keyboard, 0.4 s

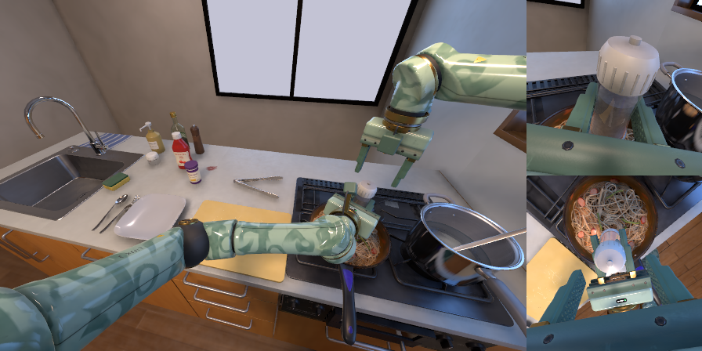R 271 274 346, 1 100 -1, 74 -1 -67, 72. L 275 377 358, 66 22 72, 73 1 -68, 38. Camera 612, 0 63 78, 100 0 0

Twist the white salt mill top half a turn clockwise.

R> a2 f8 w1 L> x37
